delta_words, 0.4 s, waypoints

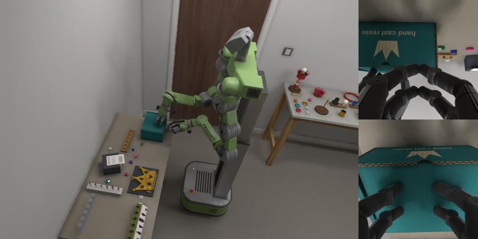R -29 1353 1390, -25 97 3, -13 0 -99, 44, tips 18 -30 146, 18 29 146, -18 30 146, -18 -30 147. L 58 1343 1302, -86 50 12, -14 0 -99, 0, tips 19 8 146, 18 -6 146, -18 -6 145, -18 7 145. Base. Camera 2294, 6 69 72, 100 -9 0

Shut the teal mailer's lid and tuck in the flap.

R left 8 up 31 away 13 tipright 1 close 11t500508500i500493500m500492500r500508500 L left 23 up 23 near 21 tipnear 7 cw 4 tipright 1 open 9t500508500i500491500m500490501r500509501 B500500500
